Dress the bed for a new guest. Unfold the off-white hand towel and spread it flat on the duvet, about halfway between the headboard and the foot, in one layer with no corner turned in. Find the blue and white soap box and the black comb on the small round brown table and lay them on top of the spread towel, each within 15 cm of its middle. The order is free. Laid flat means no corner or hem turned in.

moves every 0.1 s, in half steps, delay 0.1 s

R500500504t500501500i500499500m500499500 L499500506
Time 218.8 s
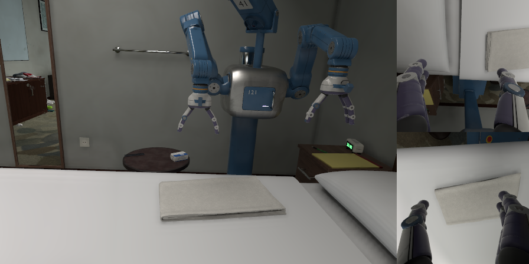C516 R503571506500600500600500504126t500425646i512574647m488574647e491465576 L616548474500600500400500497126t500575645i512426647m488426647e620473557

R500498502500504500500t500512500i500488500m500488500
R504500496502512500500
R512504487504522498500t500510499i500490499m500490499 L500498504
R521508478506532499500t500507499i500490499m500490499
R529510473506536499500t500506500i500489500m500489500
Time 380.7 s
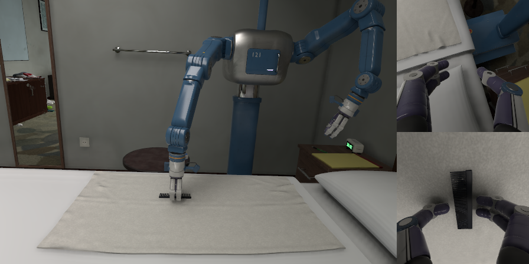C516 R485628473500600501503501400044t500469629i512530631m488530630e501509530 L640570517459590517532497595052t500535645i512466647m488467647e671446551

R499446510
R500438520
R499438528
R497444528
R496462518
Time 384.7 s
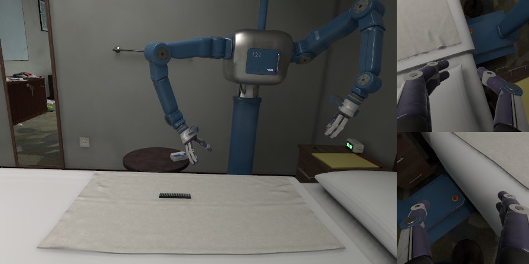C516 R510619560563573473446516417126t500426646i512573647m488573647e455498561 L640570517459590517532497595052t500535645i512466647m488467647e671446551

R467536595516526520500
R461536594517524524500
R459532594519520526500
R454530595519518526500
R452526597521514527500
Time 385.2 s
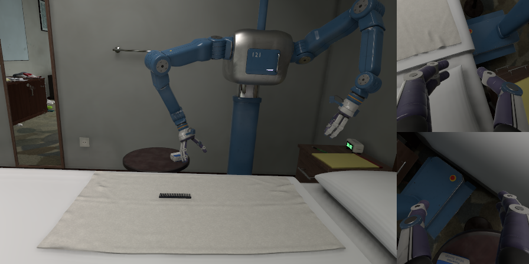C516 R500628584541587473427514433126t500426646i512573647m488573647e454509565 L640570517459590517532497595052t500535645i512466647m488467647e671446551

R450524599521512529500
R452518597521512529500
R452512597523510529500
R450508599523508531500
R450504597523506531500
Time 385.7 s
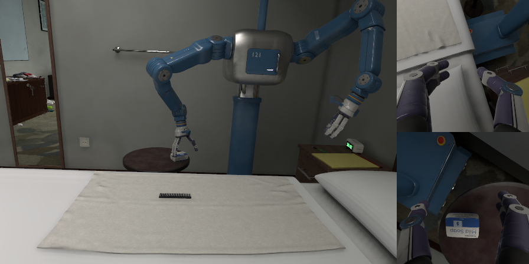C516 R486632609516598487418506443126t500426646i512573647m488573647e456518568 L640570517459590517532497595052t500535645i512466647m488467647e671446551

R460502580519504524500
R471498561514504518500
R486500533507502511500
hold
hold
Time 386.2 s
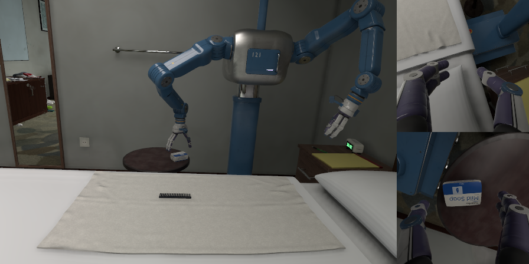C516 R478632625500600499416499446126t500426646i512573647m488573647e458524570 L640570517459590517532497595052t500535645i512466647m488467647e671446551

hold
hold
hold
R500506502
R500508502
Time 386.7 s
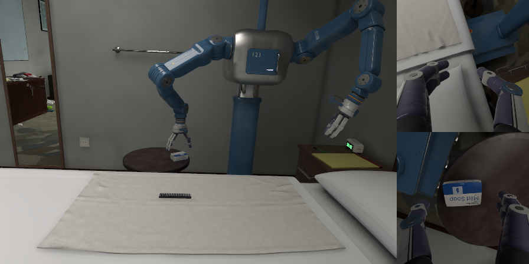C516 R478632624499600499416499446126t500426646i512573647m488573647e458524570 L640570517459590517532497595052t500535645i512466647m488467647e671446551

hold
hold
hold
R500518502502500500500t500505500i500496500m500496500
R498538500502498498500
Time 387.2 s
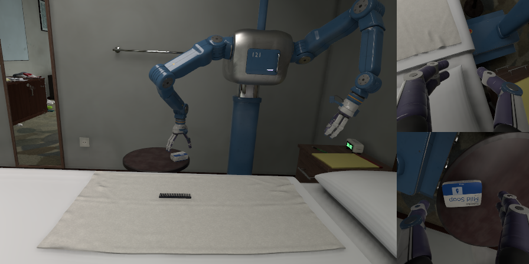C516 R478633624499600499416499446126t500426646i512572647m488572647e459525569 L640570517459590517532497595052t500535645i512466647m488467647e671446551

R496552500t500504500i500496500m500496500
R498556500t500504500i500496500m500496500
R500548500m500496500
R500534500t500503500i500497500
R500518502t500503501i500497500m500497500
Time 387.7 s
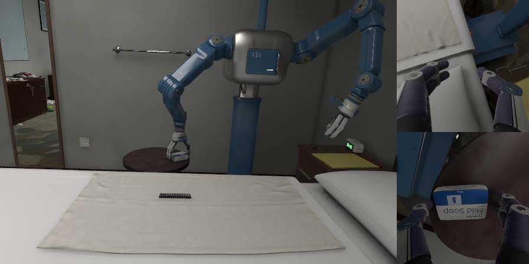C516 R478645624500600500416500446114t500434646i512565647m488565647e470537565 L640570517459590517532497595052t500535645i512466647m488467647e671446551

Rt500501499i500499499m500500499
Rt500505501i500497501m500496501
Rt500499500i500501500m500501500
Rt500498500
Ri500501499m500502499
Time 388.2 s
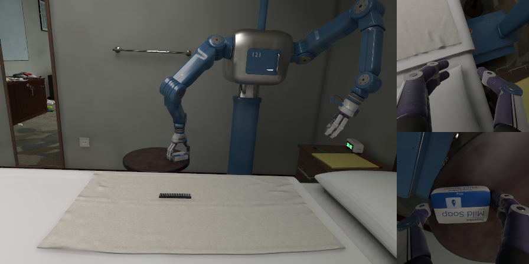C516 R478646624500600500416500446109t500436646i512563647m488563647e472538565 L640570517459590517532497595052t500535645i512466647m488467647e671446551

R500500502t500499499i500501499
hold
R500500502
hold
hold
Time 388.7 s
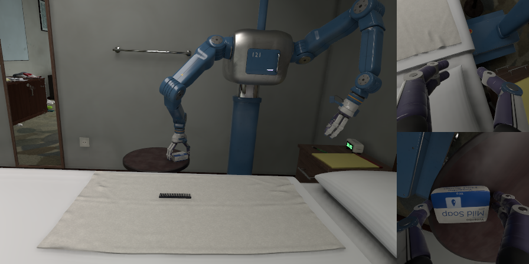C516 R478646624500600500416500446112t500435645i512564647m488564647e472538565 L640570517459590517532497595052t500535645i512466647m488467647e671446551

Rt500513500i500488500m500488500
hold
Ri500488500m500488500
Rt500498500i500501500m500501500
Rt500501502i500495501m500495501
